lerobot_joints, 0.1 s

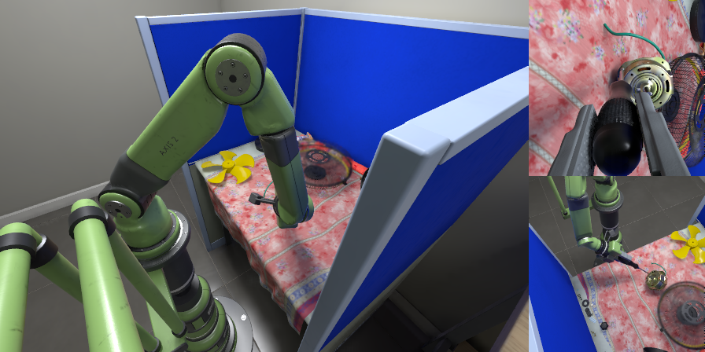R joints 37 40 125 53 57 -86, 343 -53 145, 35 62 -70, 34 61 71, 32. Camera 47 -410 646, 42 63 -65, 83 -56 0
{"j1.pos": 37.3, "j2.pos": 40.1, "j3.pos": 125.1, "j4.pos": 53.4, "j5.pos": 57.4, "j6.pos": -86.0, "grip.pos": 30}

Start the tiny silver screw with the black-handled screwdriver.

{"j1.pos": 37.9, "j2.pos": 40.9, "j3.pos": 124.8, "j4.pos": 53.4, "j5.pos": 59.8, "j6.pos": -59.6, "grip.pos": 1}
